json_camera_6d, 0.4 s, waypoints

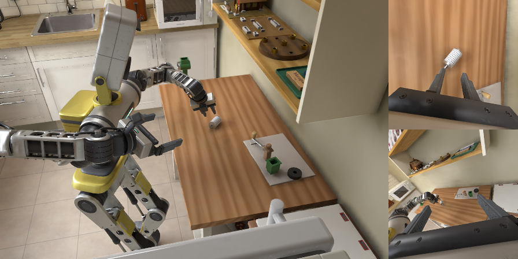R -85 0 913, 66 -21 72, 67 59 -45, 110. L 74 -82 1591, 35 48 81, 94 -23 -27, 38. Base. Camera 1854, -2 -79 -62
{"right": {"position": [-0.085, 0.000, 0.913], "rotation": [0.334, -0.779, -0.530, 0.670, 0.592, -0.448], "gripper": 0.110}, "left": {"position": [0.074, -0.082, 1.591], "rotation": [-0.059, -0.846, 0.530, 0.936, -0.231, -0.265], "gripper": 0.038}, "base": [0.000, 0.000, 0.000]}

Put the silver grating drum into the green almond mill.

{"right": {"position": [-0.085, 0.000, 0.913], "rotation": [0.334, -0.779, -0.530, 0.670, 0.592, -0.448], "gripper": 0.110}, "left": {"position": [0.072, -0.051, 1.605], "rotation": [0.332, -0.886, 0.323, 0.890, 0.181, -0.418], "gripper": 0.038}, "base": [0.000, 0.000, 0.000]}
